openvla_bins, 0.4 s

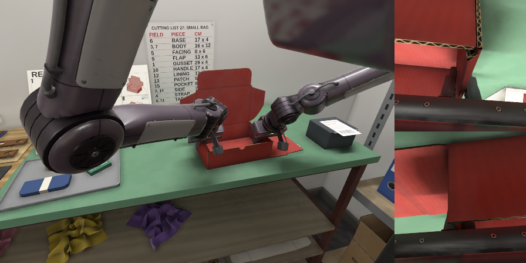R 225 34 802, -16 46 87, -96 12 -24, 3. L 8 43 746, -15 45 88, -96 15 -24, 12. Base. Camera 434, 0 -88 -48

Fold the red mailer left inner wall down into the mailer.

128 128 128 128 128 128 0 127 145 136 128 129 129 18 128 128 128
